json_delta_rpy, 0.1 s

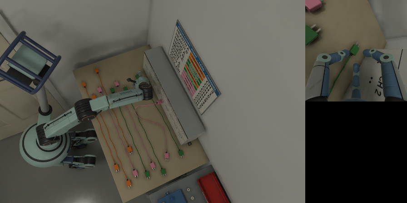R 549 354 50, -14 69 -71, 78 52 35, 40, tips 0 -28 146, 24 14 146, -24 14 146. Base. Camera 496 -347 1478, 9 35 -93, 100 -4 8

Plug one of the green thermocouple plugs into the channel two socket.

{"arm": {"position": {"x": -1.6, "y": 7.4, "z": -4.0}}}
